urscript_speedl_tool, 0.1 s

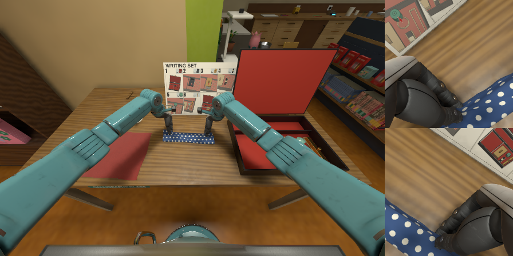R 76 528 425, -19 89 -41, 6 43 90, 0, tips 15 40 125, 21 50 126, 4 49 126. L -119 527 441, 13 89 -43, -6 -43 -90, 0, tips 13 -39 125, 22 -48 125, 5 -48 125. Base. Head 0 49. Camera 1362, 0 75 66, 100 0 0

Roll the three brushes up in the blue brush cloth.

speedl(in_tool([0.003, 0.021, 0.000, 0.15, -0.01, 0.07]), a=5) # right
rq_move(255) # right
set_thumb([0.000, 0.000, 0.000]) # right
set_index([0.000, 0.000, 0.000]) # right
set_middle([0.000, 0.000, 0.000]) # right
speedl(in_tool([-0.002, -0.007, 0.001, -0.23, 0.00, -0.09]), a=5) # left
rq_move(255) # left
set_thumb([0.000, 0.000, 0.000]) # left
set_index([0.000, 0.000, 0.000]) # left
set_middle([0.000, 0.000, 0.000]) # left
set_base([0.000, 0.000, 0.00])
set_head([0.00, 0.00])
